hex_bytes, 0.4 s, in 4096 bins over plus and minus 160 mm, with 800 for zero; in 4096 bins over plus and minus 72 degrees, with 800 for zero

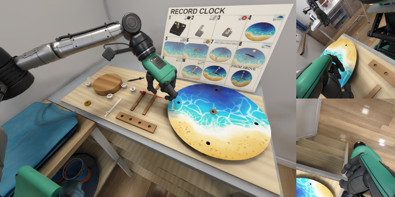R 408 252 -8, -61 40 68, 28 92 -29, 14, tips 15 32 125, 21 62 126, 4 62 126, -12 61 122, -28 64 109. L 16 286 287, 1 100 0, -76 1 65, 20, tips 17 -23 107, 17 -71 107, 6 -44 74, -10 -40 66, -21 -39 59. Base. Head 23 32. Camera 369, -7 71 70, 100 10 0

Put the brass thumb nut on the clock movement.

800800800800800800D93800800800800800800800800800800800800800800800A4DC27802800800800CA1800800800800800800800800800800800800800800800800800800800800
